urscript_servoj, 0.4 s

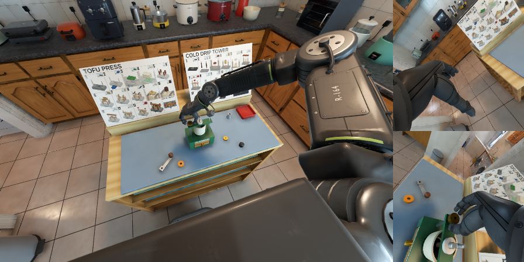R joints 104 38 -131 98 123 -24 -36, 516 -109 974, -1 -2 -100, 35 94 -2, 30, tips 13 18 104, 20 61 106, 6 60 105, -8 34 50, -18 34 45. L joints 67 124 -58 121 107 -56 1, 325 488 1186, 0 0 -100, -100 0 0, 81, tips 13 10 103, 18 -89 104, 3 -89 105, -11 -90 102, -24 -88 86. Torso joints 803. Base. Head -17 54. Camera 121 -21 1463, 56 -17 -81, -29 -96 0
servoj([1.8232, 0.6615, -2.2933, 1.7066, 2.1410, -0.4142, -0.6216]) # right
rq_move(161) # right
set_thumb([0.013, 0.018, 0.104]) # right
set_index([0.020, 0.061, 0.106]) # right
set_middle([0.006, 0.060, 0.105]) # right
set_ring([-0.008, 0.034, 0.050]) # right
set_little([-0.018, 0.034, 0.045]) # right
servoj([1.1636, 2.1696, -1.0169, 2.1145, 1.8619, -0.9852, 0.0201]) # left
rq_move(0) # left
set_thumb([0.013, 0.010, 0.103]) # left
set_index([0.018, -0.089, 0.104]) # left
set_middle([0.003, -0.089, 0.105]) # left
set_ring([-0.011, -0.090, 0.102]) # left
set_little([-0.024, -0.088, 0.086]) # left
set_torso([0.803])
set_base([0.000, 0.000, 0.0000])
set_head([-0.2987, 0.9491])

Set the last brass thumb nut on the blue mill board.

servoj([1.9860, 0.5567, -2.5334, 1.8436, 1.3281, -0.1819, 0.5753]) # right
rq_move(162) # right
set_ring([-0.008, 0.034, 0.054]) # right
set_little([-0.017, 0.033, 0.049]) # right
servoj([1.1634, 2.1707, -1.0219, 2.1186, 1.8578, -0.9797, 0.0223]) # left
set_torso([0.805])
set_base([0.000, 0.000, 0.0002])
